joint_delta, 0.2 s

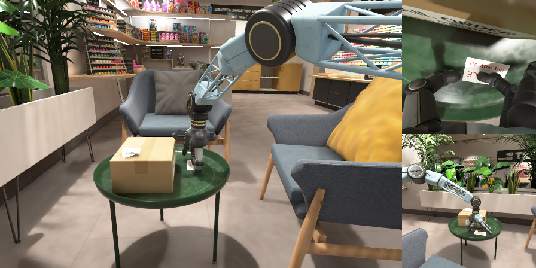R joints 7 76 -24 49 -149 -57 -172, 939 -245 400, 5 2 -100, 79 -61 3, 33, tips 0 -29 158, 30 125 157, 0 27 160, -30 124 158. Torso joints 163. Camera 321 437 815, 63 -73 -28, -75 -66 2

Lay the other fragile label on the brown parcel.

R504511503493503506497499t500500500i500500500m500500500r500501500
